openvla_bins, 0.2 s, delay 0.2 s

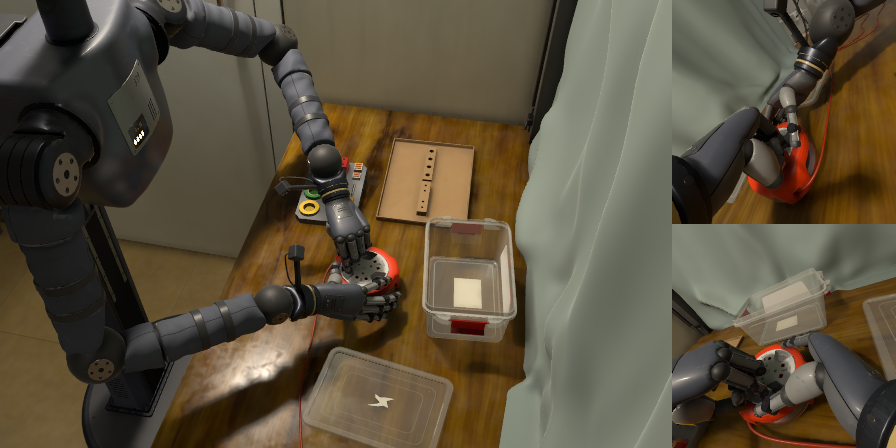R 49 111 1387, 33 -25 91, 93 26 -27, 96, tips 26 -10 124, 28 102 125, 4 129 120, -15 129 112, -35 117 91. L 23 87 1408, 16 89 43, -29 -37 88, 0, tips 21 -44 80, 16 -52 126, 6 -44 75, -10 -40 66, -22 -38 60. Base. Camera 1123, -4 -70 -72

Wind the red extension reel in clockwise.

128 128 129 128 128 128 255 128 128 128 128 128 128 128 128 128 128 128 128 128 128 128 156 132 122 128 128 128 0 128 128 128 128 131 127 128 128 128 128 128 128 128 128 128 128 128 128
